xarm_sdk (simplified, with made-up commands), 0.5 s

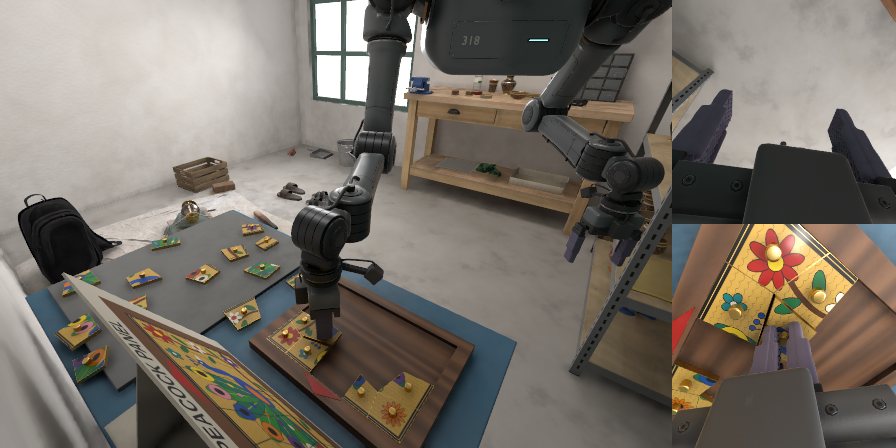R 492 -327 38, 0 1 -100, -96 -27 0, 11. L 200 276 53, 0 0 -100, 0 -100 0, 94. Base. Camera 901 -246 496, -86 -12 -49, -14 99 0
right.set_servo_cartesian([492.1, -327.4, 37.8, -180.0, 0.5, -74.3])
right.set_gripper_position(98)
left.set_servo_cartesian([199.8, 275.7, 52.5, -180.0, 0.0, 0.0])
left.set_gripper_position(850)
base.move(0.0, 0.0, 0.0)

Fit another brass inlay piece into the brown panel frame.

right.set_servo_cartesian([493.5, -330.1, 34.8, -179.9, 0.4, -74.3])
right.set_gripper_position(260)
left.set_servo_cartesian([199.8, 275.6, 52.5, -180.0, 0.0, 0.0])
base.move(0.0, -0.2, 0.0)
